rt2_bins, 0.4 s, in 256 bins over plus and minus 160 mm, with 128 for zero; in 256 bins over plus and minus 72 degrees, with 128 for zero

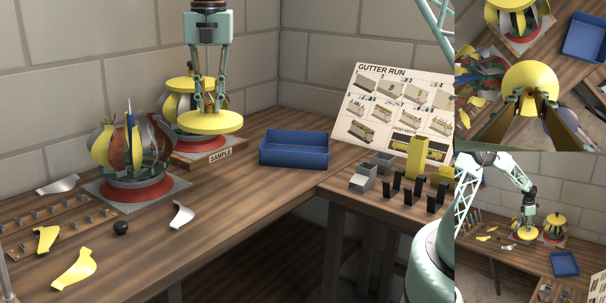R 785 -182 1036, 1 1 -100, -78 -63 -1, 26. Base. Camera -42 624 1371, 64 -67 -38, -73 -69 -1

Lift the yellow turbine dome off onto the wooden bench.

0 109 112 74 128 128 128 234 128 128 128
